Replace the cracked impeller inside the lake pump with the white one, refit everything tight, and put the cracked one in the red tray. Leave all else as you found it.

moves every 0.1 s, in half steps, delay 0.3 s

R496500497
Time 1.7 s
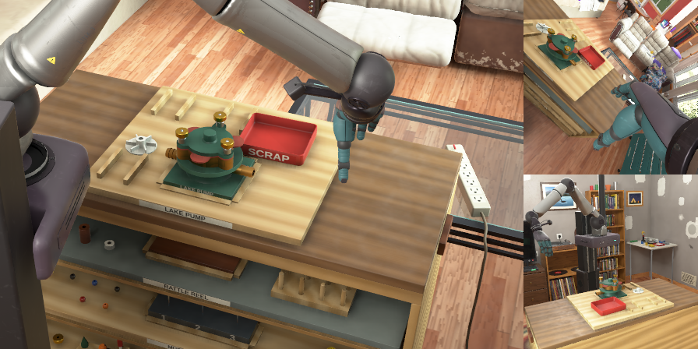C537 R542707538500600500509500600096t515488623i521606624m504606625r487607622l472604602e469608501

hold
Ri501500500r500489501l500498501
R498502496i502500500m501500500r500458494l502476507
Rm502500500r502436467l506446496
Ri502500500m502500500r503448447l507438468
Rr502476454l504461454
Rr501496475l502487462
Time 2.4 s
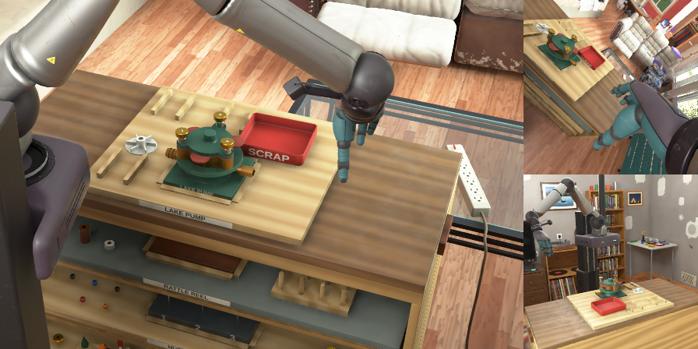C537 R542707538500600500509500600096t515488623i522605624m504606625r487579621l473591608e469607501

Rr500500493l500501483
hold
R496504497r500500498
R496516497l501500499e505518515
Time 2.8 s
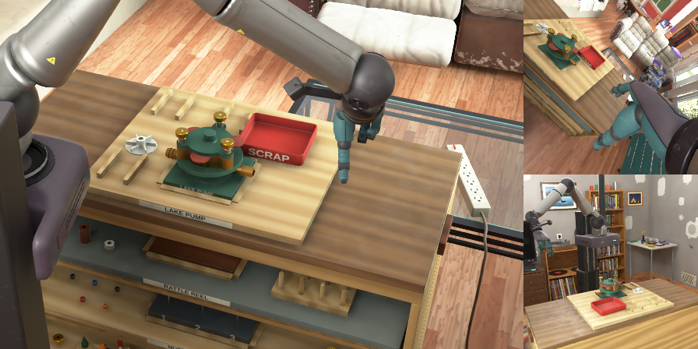C537 R542707538500600500509500600096t515488623i524605624m506606625r490540569l478539563e469608500

R496532497e505534515
R498550496e506550517
R498564496e510560515
R498566496e510562515
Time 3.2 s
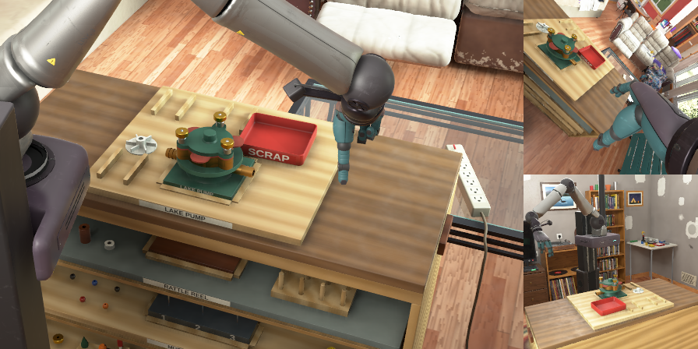C537 R542708538500600500509500600096t515488623i524605624m506606625r490540566l479539560e469608500

R496562497e508560516
R496556497e505558515
R497552499e504556516
R499554498e505558515
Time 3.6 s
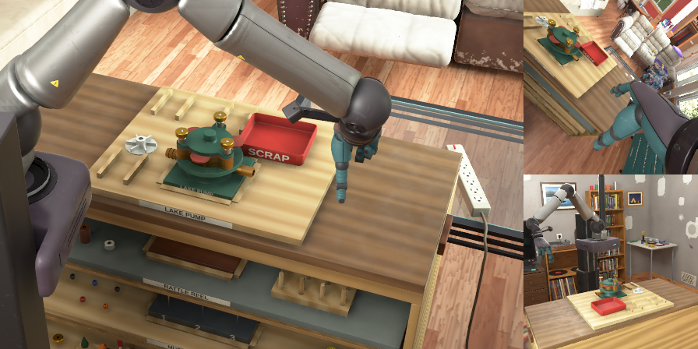C537 R542718538500600500509500600096t515488623i524605624m506606625r490540566l479539560e470617500

R498556496e506558517
R498556496e506558517
R496554497e504556516
R496550497e504556516
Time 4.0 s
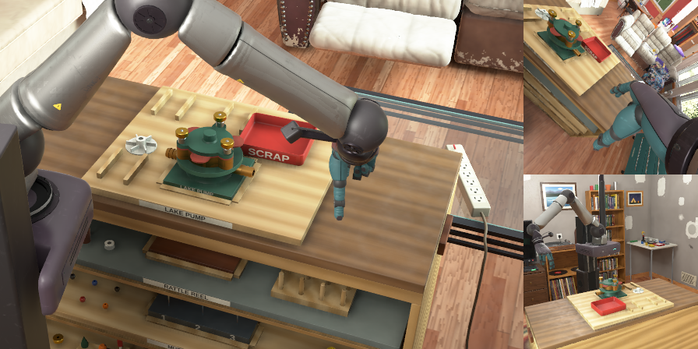C537 R542727538500600500509500600096t515488623i524605624m506606625r490540566l479539560e470626500

R496540497e499552516
R498526496
hold
hold
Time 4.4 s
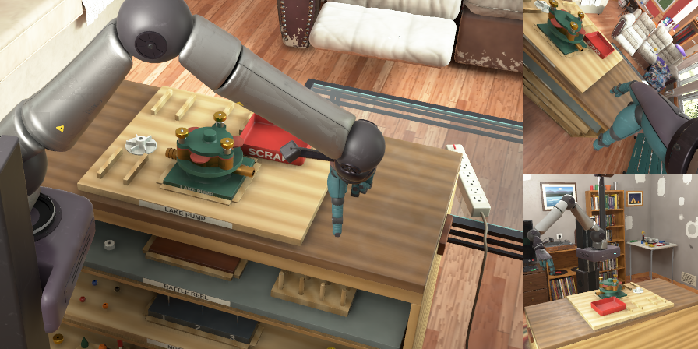C537 R542736538500600500509500600096t515488623i524605624m506606625r490540566l479539560e470634500

hold
hold
B497495500
B491488500
B488484500
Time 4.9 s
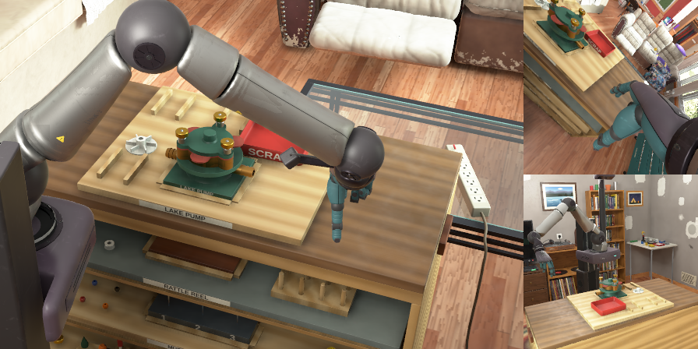C537 R542738538500600500509500600096t515488623i524605624m506606625r490540566l479539560e469639500

B491488500
hold
hold
hold
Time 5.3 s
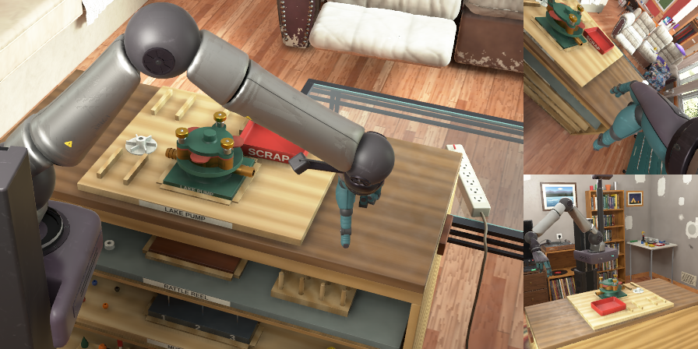C537 R546738533500600500509500600096t515488623i524605624m506606625r490540566l479539560e473639497

hold
hold
R500502496
hold
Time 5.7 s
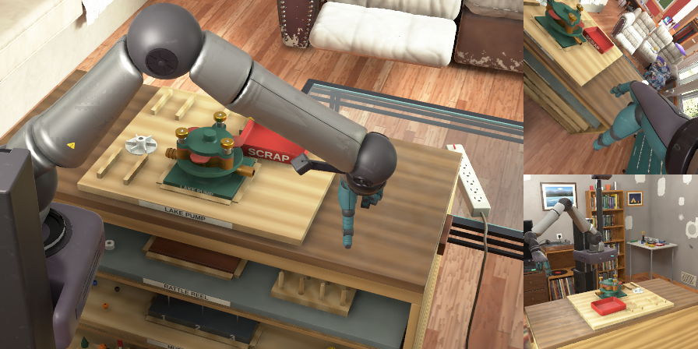C537 R546738534500600500509500600096t515488623i524605624m506606625r490540566l479539560e474638496

hold
R483500515501526502500t500508501i500489501m500492500
R471502532500554504500t500512501i500485501m500488500
R457502548499580507500t500512501i500487500m500488500
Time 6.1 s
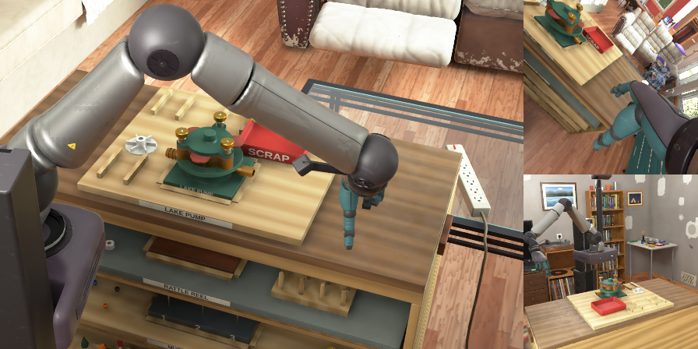C537 R547738534500600500509500600096t515488623i524605624m506606625r490540566l479539560e474639496

R448502557497594508500t500512500i500489500m500488500
R445502561497602508500t500513500i500488500m500488500
R445504561499602507500t500513500i500487500m500488500
R451504554498594505500t500512500i500488500m500488500
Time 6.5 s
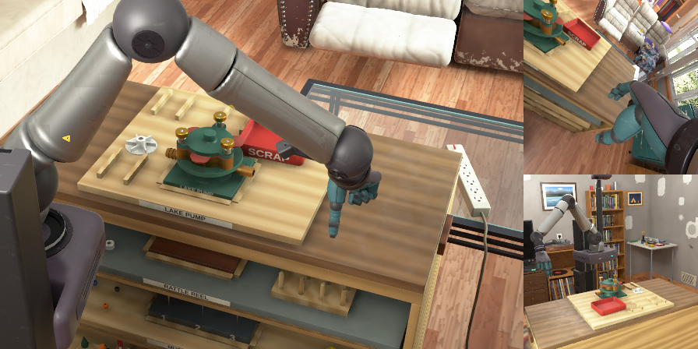C537 R542738540497600500538501593078t515500624i524590625m506594625r490540566l479539560e468634499

R458504545498584505500t500511500i500495500m500488500
R462504541497574504500t500509500i500495500m500493500e441490616
R465504537499568503500t500502500i500497500m500495500e441500623
R467502537499564503500t500502500i500497500m500497500e436510632
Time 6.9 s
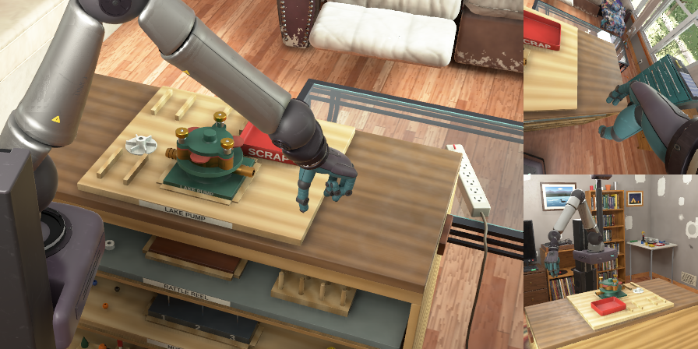C537 R534739550493600501581505558048t515515624i524575625m506579625r490540566l479539560e456626510

R470502535499562503500t500503499i500497499m500497499l500500499e432520643
R469502536499564503500t501518496i499492498m500491497r500501498l500500498e424532654
R466504539499568503500t500505499i500497499m500497499r500501500l500500499e416546660
R462502545499574503500t500497501i500502501m500501501e410560661
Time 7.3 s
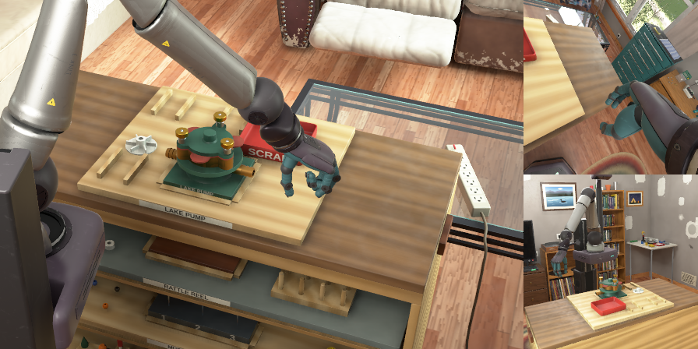C537 R528739557491600503597508524037t515520624i524572625m506572625r490540566l479539560e445624525

R459500552497584504500r500500501l500500501e399582666
R452500557497594504500e397602665
R448500562496602502500e405616654
R445500565496606502500
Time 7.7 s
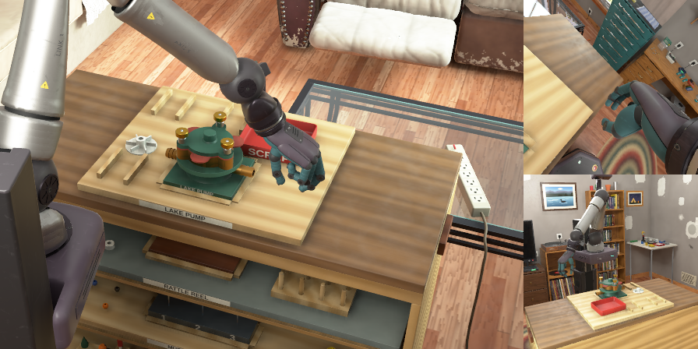C537 R522739564491599506598510485029t515526624i524569625m506569625r490541566l479539559e433627545

R443502566496606502500
R443504566497606504500
R443506566498606505500
R443506566498606505500
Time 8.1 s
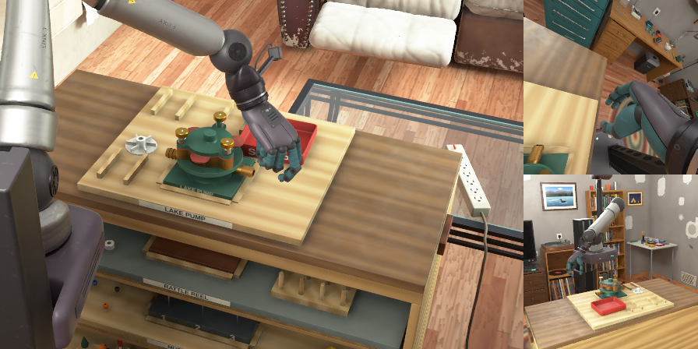C537 R514739574494599509575510435034t515522624i524571625m506571625r490540566l478539560e418641567

R445508565498606505500
R444508563498606505500
R444508563500606504500
R444506563500604504500
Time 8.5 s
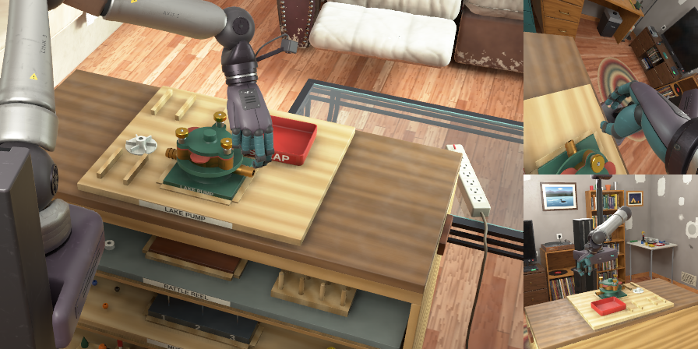C537 R506739585499599510525510404034t515522624i524571625m506571625r490540566l478539560e414655579

R450504556500594504500
R457504548500580504500
R470504530500554504500
R484504517
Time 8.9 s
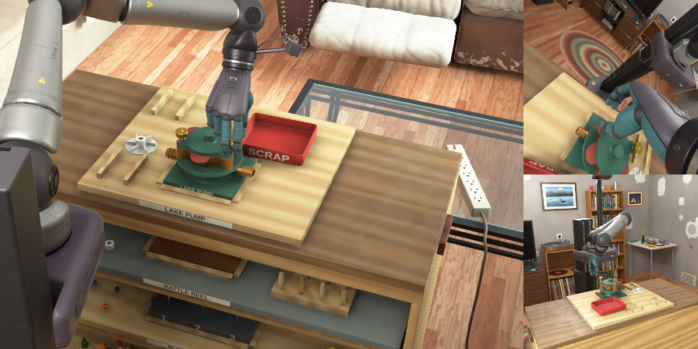C537 R497740596504600508467509406034t515522624i524571625m506571625r490540566l478539560e420664584

hold
hold
hold
R501514497502502499500t500502500i500498500m500499500
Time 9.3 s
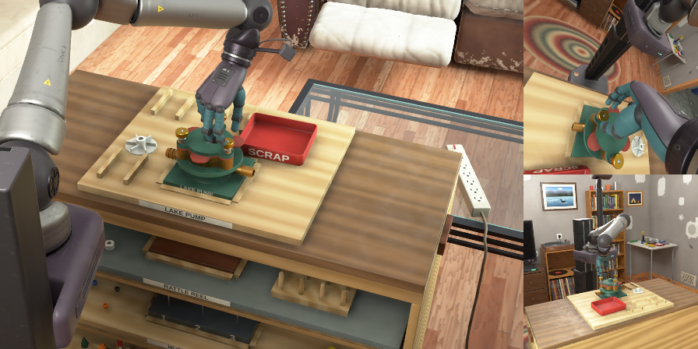C537 R492740601505600506441508420034t515522624i524571625m506571625r490540566l478539560e424666585

R501526497t500506499m500498499
R501532497502502499500t500506500i500495500m500495500e514540515
R501526497i500495500
R501516497t500503501i500495500m500496501
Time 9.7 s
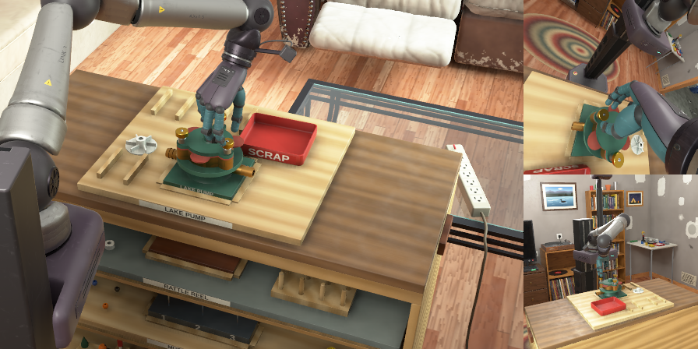C537 R492741602505600507440508420033t515523624i524570625m506570625r490540566l478539560e425666585

R501508497502492499500t500501500i500498500
R503504496502452499500t500506498i500497499m500498499r500500499l500500499
R503502496502404499500t501511496i499495498m500496497r500500497l501500497
R501502497502366499500t501513496i499494498m500494497
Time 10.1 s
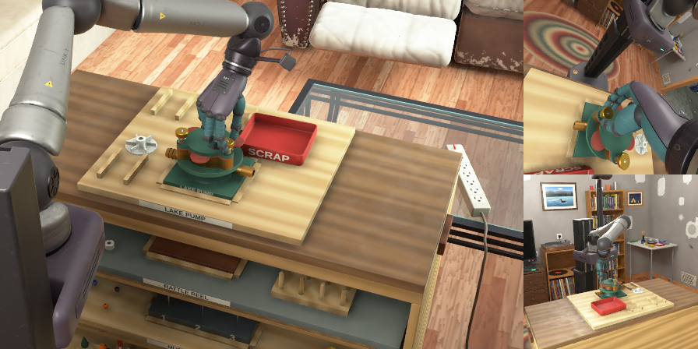C537 R493745602505600507440509421023t515528625i524565626m506566626r490540566l478539560e425669586

R501500497500350500500t500513496r500500497e410486493
R501498497500346500500t500513496i499494498m500493498r500500497l501500498
R501498497499344498500m500494498l501500498
R501498497499344498500t499514496i499493498m500493498r500500497l500500498
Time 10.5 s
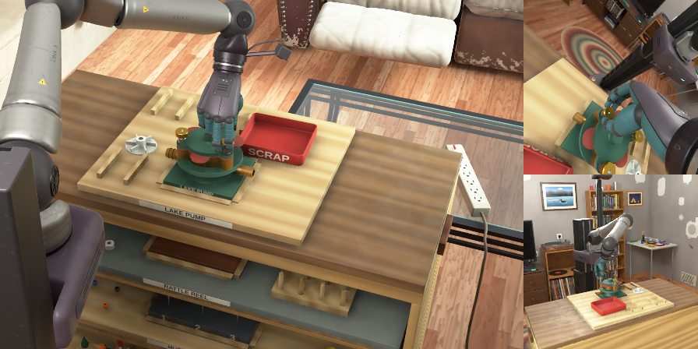C537 R493745602501599510487510401019t516530624i523564625m506565624r490540563l479539557e418667585

R501498497499344498500i499494499r500500497l500500498
R501498497499344498500
R501500497501344497500t499515496r500501497l500501498
R501500497501352497500
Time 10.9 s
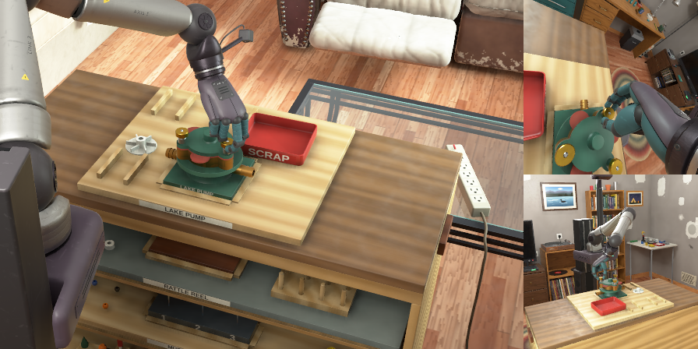C537 R493745602492599507567511426019t516530624i523563625m506564625r490540560l479539555e403657579

R501500497502362499500
R501500497502378499500r499501499l500501499
R501500497502394499500
R501500497504406498500e627468423
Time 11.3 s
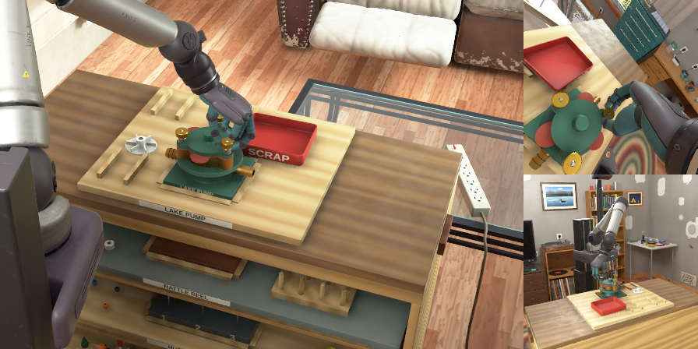C537 R493745602489599499599511502019t516530624i523563625m506564625r490541557l479540552e405639564

R501498497502412499500t498515495r500501499l500501499e622484431
R503498496502416499500e620496436
R503500496503420501500
R503498496503422501500
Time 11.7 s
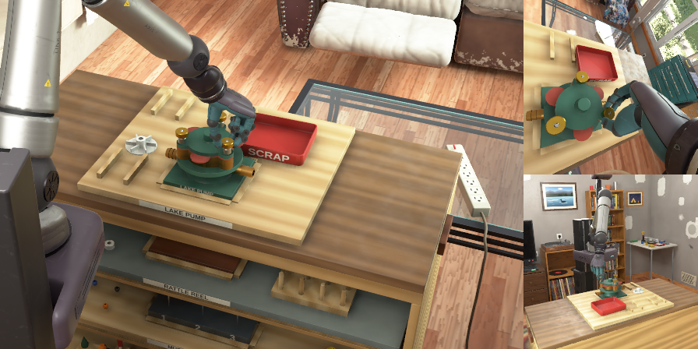C537 R492745602492599493580511559019t516530624i523563625m506564625r490542557l478541552e426627546

R503498496504424503500
R503498496503408501500
R503498496504386503500e622556453
R503498496504366503500
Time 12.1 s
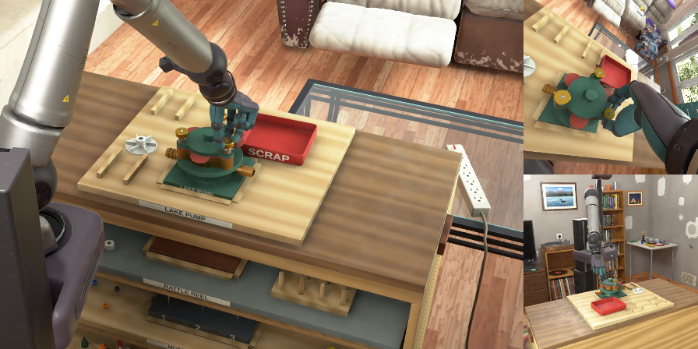C537 R492745602496599490546511588019t516530624i523563625m506564625r490542556l478542551e444625532

R501498497504352503500
R501496497504346503500
R503496496503344501500
R503498496501344502500
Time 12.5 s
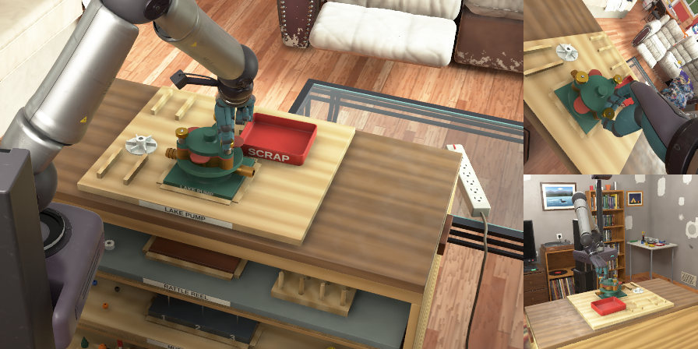C537 R492745602502599489485511598019t516529624i523562625m506564625r490542556l478542551e462631521

R503498496501346502500
R503498496501346502500
R503498496501346502500t496515495i500494498r500501500
R501498497500344500500
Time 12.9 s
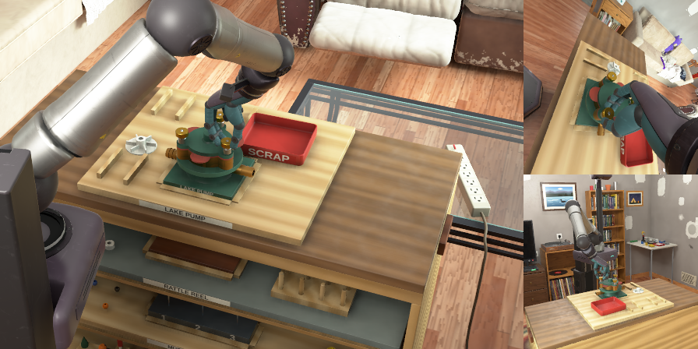C537 R493745602509599495415510551019t516530624i523563625m506564625r490542556l478542551e477643521

R500498496500344500500t496513496
R499498498498370501500t499506499i499497500m500496499
R499496498498410501500t501500500i499501500m500499500r500499500
R499498498497450499500t502497500i499503500m500502500
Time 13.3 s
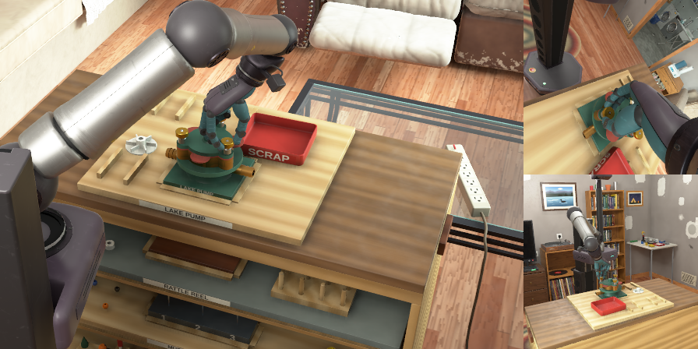C537 R493745602509599504406510468019t515531623i524563625m506565625r490543556l478542551e482653532

R498498496t501496500i500504500m500503500
hold
hold
Rt499499500i500502500r500499504l500498504
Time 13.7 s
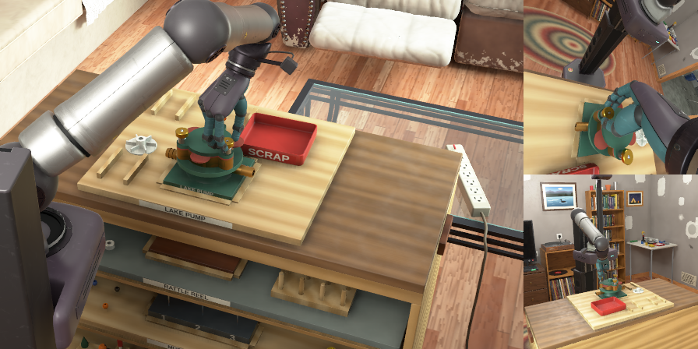C537 R493745602506600507433509426023t517528624i524566625m506567626r490542556l478542551e481656539

Rt499498501m500501500l500499503
Rr500499507l501498506
Rt499499500r500499505l501500503
R497500495r500499505l500500503
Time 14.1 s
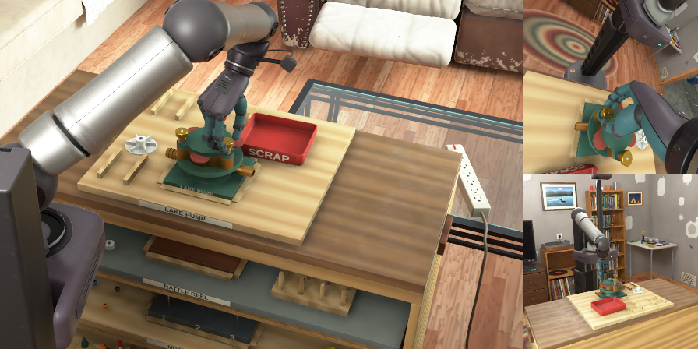C537 R493745602506600507435509425028t516526624i524569626m506569626r490541558l478541553e480656540

R496502493r500500502l500500502
Rr500500502
hold
Rl500500501
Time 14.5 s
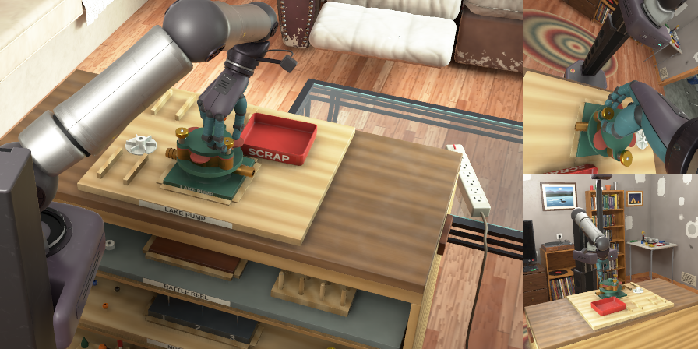C537 R493745602506600507435509425030t515525624i524569626m506569626r490540565l478540557e480656540

R496500497
hold
R496500497500512500500l501499501
R496500497502554499500
R498500496502600499500
R498500496502636499500
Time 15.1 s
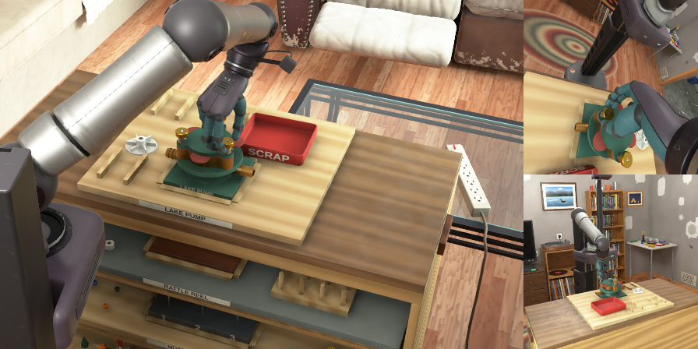C537 R493745601506600507434509425030t515525624i524569626m506569626r490540566l478540559e480655540

R499500498501652502500
R498498501501656502500
R498498501501658502500
R498498501503658501500
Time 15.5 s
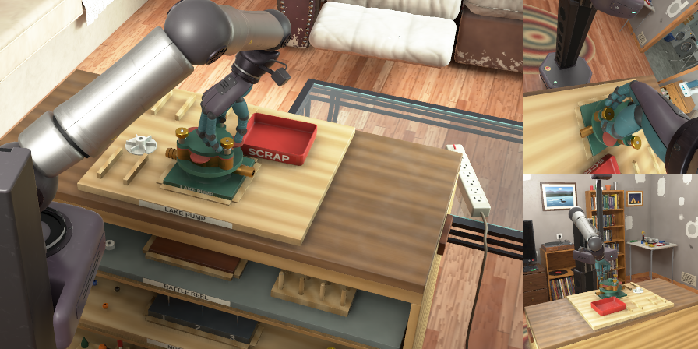C537 R493745601510599503405511469030t515525624i524570626m506570626r490540566l479539560e482654535

R498498501503658501500
R500500500503658501500
R501500497502658499500
R503500496502658499500
